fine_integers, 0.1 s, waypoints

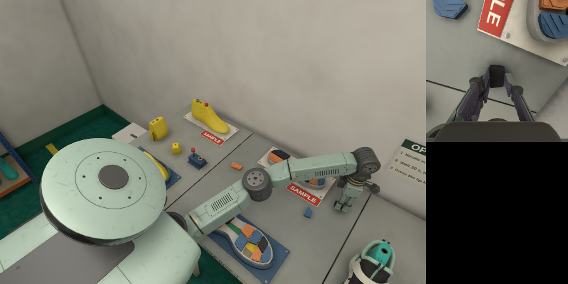R 799 -357 31, 0 0 -100, 93 36 0, 28. Base. Camera 56 -383 916, 52 50 -69, 67 -74 -3
79931,-35745,3123,-17823,-25849,23,2848,0,0,0

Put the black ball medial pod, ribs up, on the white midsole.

78176,-35095,6588,-17498,-27013,-16,1910,1,-20,-3
